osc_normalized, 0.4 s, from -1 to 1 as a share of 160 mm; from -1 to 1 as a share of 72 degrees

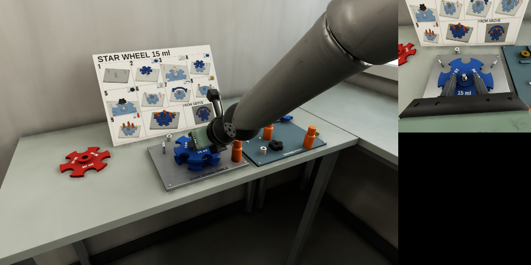R 711 -1 63, 73 -21 -65, -28 -96 0, 39. Base. Camera 336 399 422, 58 -63 -51, -73 -68 0

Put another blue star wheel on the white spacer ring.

[0.005, 0.000, -0.011, -0.002, -0.003, 0.000, 0.07, 0.000, 0.000, 0.000]
